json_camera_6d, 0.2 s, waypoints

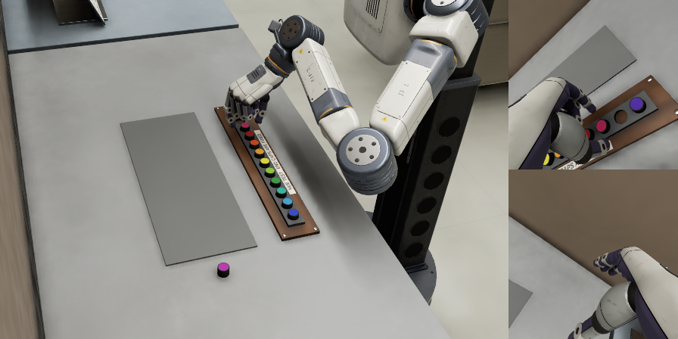R -251 -398 1334, -5 77 63, -94 17 -29, 96, tips 15 -12 123, 21 106 124, 4 106 125, -13 107 122, -28 104 102. L -18 -108 1465, -5 77 63, 94 -17 29, 27, tips 15 -18 125, 15 -77 126, 6 -44 67, -10 -41 58, -22 -40 54. Camera 887, 5 -77 -63
{"right": {"position": [-0.251, -0.398, 1.334], "rotation": [0.332, 0.611, -0.718, -0.942, 0.173, -0.288], "gripper": 0.096, "thumb": [0.015, -0.012, 0.123], "index": [0.021, 0.106, 0.124], "middle": [0.004, 0.106, 0.125], "ring": [-0.013, 0.107, 0.122], "little": [-0.028, 0.104, 0.102]}, "left": {"position": [-0.018, -0.108, 1.465], "rotation": [-0.328, -0.611, 0.720, 0.943, -0.169, 0.285], "gripper": 0.027, "thumb": [0.015, -0.018, 0.125], "index": [0.015, -0.077, 0.126], "middle": [0.006, -0.044, 0.067], "ring": [-0.010, -0.041, 0.058], "little": [-0.022, -0.040, 0.054]}}

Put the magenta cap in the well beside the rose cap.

{"right": {"position": [-0.251, -0.398, 1.334], "rotation": [0.332, 0.611, -0.719, -0.942, 0.173, -0.288], "gripper": 0.096, "thumb": [0.015, -0.012, 0.123], "index": [0.021, 0.106, 0.124], "middle": [0.004, 0.106, 0.125], "ring": [-0.013, 0.107, 0.122], "little": [-0.028, 0.104, 0.102]}, "left": {"position": [-0.010, -0.103, 1.445], "rotation": [-0.328, -0.611, 0.720, 0.943, -0.169, 0.285], "gripper": 0.034, "thumb": [0.015, -0.013, 0.125], "index": [0.015, -0.081, 0.126], "middle": [0.006, -0.044, 0.072], "ring": [-0.010, -0.041, 0.062], "little": [-0.021, -0.040, 0.058]}}
